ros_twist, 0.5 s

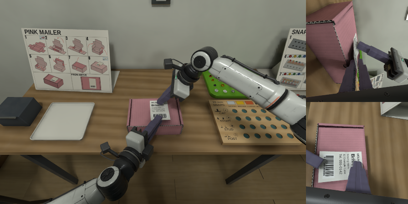R 555 -32 890, 15 45 -88, 98 -15 9, 0. L 456 -20 892, 86 -46 -20, 23 0 97, 9. Base. Head 0 49. Camera 147 0 1350, 66 0 -75, 0 -100 0

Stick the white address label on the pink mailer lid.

right_twist: {linear: {x: -0.012, y: 0.000, z: 0.024}, angular: {x: 0.00, y: 0.00, z: 0.00}}
right_gripper: {position: 0.000}
left_twist: {linear: {x: -0.050, y: 0.137, z: 0.030}, angular: {x: 0.00, y: 0.00, z: 0.00}}
left_gripper: {position: 0.009}
cmd_vel: {linear: {x: 0.000, y: 0.000}, angular: {z: 0.000}}
head: {pan: 0.00, tilt: 0.00}
